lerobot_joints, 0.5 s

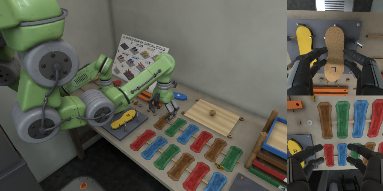R joints 10 -27 88 47 129 136 -151, 469 -264 126, 1 0 -100, -1 -100 0, 57, tips 18 -36 138, 18 37 137, -18 37 137, -18 -37 137. L joints -31 -14 36 94 113 156 54, 382 19 66, 0 0 -100, -1 100 0, 36, tips 19 27 145, 18 -26 146, -18 -30 146, -18 30 146. Torso joints 735. Base. Camera -74 -647 709, 59 55 -59, 67 -74 -1
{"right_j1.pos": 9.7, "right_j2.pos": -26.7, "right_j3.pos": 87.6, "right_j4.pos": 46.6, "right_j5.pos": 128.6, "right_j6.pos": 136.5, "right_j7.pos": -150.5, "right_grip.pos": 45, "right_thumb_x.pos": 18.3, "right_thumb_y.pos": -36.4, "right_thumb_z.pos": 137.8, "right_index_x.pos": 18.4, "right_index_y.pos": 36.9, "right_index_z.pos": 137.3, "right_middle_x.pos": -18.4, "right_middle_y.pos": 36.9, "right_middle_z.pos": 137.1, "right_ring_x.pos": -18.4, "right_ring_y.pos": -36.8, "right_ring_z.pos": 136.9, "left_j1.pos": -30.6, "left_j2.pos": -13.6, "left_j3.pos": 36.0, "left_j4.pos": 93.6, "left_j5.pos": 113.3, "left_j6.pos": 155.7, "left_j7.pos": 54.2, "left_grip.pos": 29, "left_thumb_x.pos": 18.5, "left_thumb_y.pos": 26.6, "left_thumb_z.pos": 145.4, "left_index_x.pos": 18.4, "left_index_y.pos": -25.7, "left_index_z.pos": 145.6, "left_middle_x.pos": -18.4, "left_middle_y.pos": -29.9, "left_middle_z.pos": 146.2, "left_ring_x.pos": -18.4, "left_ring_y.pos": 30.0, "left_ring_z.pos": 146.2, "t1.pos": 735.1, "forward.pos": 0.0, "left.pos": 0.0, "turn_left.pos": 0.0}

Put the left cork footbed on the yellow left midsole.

{"right_j1.pos": 9.7, "right_j2.pos": -26.6, "right_j3.pos": 87.5, "right_j4.pos": 46.6, "right_j5.pos": 128.6, "right_j6.pos": 136.5, "right_j7.pos": -150.5, "right_grip.pos": 45, "right_thumb_x.pos": 18.3, "right_thumb_y.pos": -36.4, "right_thumb_z.pos": 137.9, "right_index_x.pos": 18.4, "right_index_y.pos": 37.3, "right_index_z.pos": 137.5, "right_middle_x.pos": -18.4, "right_middle_y.pos": 37.0, "right_middle_z.pos": 137.0, "right_ring_x.pos": -18.4, "right_ring_y.pos": -37.1, "right_ring_z.pos": 137.2, "left_j1.pos": -30.5, "left_j2.pos": -11.1, "left_j3.pos": 29.4, "left_j4.pos": 95.4, "left_j5.pos": 118.5, "left_j6.pos": 149.6, "left_j7.pos": 59.4, "left_grip.pos": 17, "left_thumb_x.pos": 18.5, "left_thumb_y.pos": 20.5, "left_thumb_z.pos": 143.7, "left_index_x.pos": 18.4, "left_index_y.pos": -14.8, "left_index_z.pos": 142.3, "left_middle_x.pos": -18.4, "left_middle_y.pos": -15.1, "left_middle_z.pos": 142.9, "left_ring_x.pos": -18.4, "left_ring_y.pos": 15.1, "left_ring_z.pos": 142.1, "t1.pos": 735.2, "forward.pos": 0.1, "left.pos": -0.2, "turn_left.pos": 0.0}
